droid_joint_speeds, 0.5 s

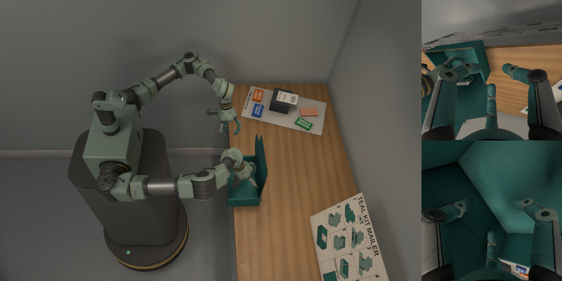R joints 104 8 -127 86 -118 59 128, 623 -25 898, 43 2 -90, -49 84 -22, 81, tips 0 -49 146, 42 24 147, -42 24 147. L joints 95 46 -85 105 126 -94 21, 516 171 1022, 12 -29 -95, -37 87 -31, 44, tips 0 30 147, 26 -15 146, -26 -15 147. Torso joints 362. Base. Camera 438 -803 2356, -1 57 -82, 100 1 0

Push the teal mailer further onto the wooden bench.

[-0.16, -0.13, 0.08, -0.66, 0.30, 0.02, -0.58, 0.43, 0.000, 0.000, 0.000, 0.000, 0.000, 0.000, 0.000, 0.000, 0.000, 0.00, 0.00, 0.00, 0.00, 0.00, 0.00, 0.00, 0.69, 0.000, 0.000, 0.000, 0.000, 0.000, 0.000, 0.000, 0.000, 0.000, 0.000, 0.000, 0.000, 0.000]
